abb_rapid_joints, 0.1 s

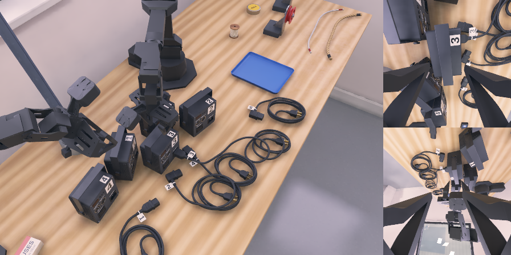R joints 55 -6 89 15 59 -30, 282 -72 315, 17 64 -75, -98 17 -7, 48. L joints 59 15 81 0 85 -39, 283 99 171, 1 0 -100, 99 -13 1, 55. Camera 700 -362 928, -34 53 -78, 84 54 0
T_ROB_R: MoveAbsJ [55.1,-5.6,88.7,15.4,58.6,-30.0], vmax, fine, tool0;
T_ROB_R: g_MoveTo 48.3;
T_ROB_L: MoveAbsJ [59.1,14.7,80.7,-0.3,84.5,-38.5], vmax, fine, tool0;
T_ROB_L: g_MoveTo 54.9;

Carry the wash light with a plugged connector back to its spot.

T_ROB_R: MoveAbsJ [55.1,-5.6,88.5,15.3,58.7,-30.1], vmax, fine, tool0;
T_ROB_R: g_MoveTo 47.8;
T_ROB_L: MoveAbsJ [59.1,14.7,82.6,-0.4,82.7,-33.5], vmax, fine, tool0;
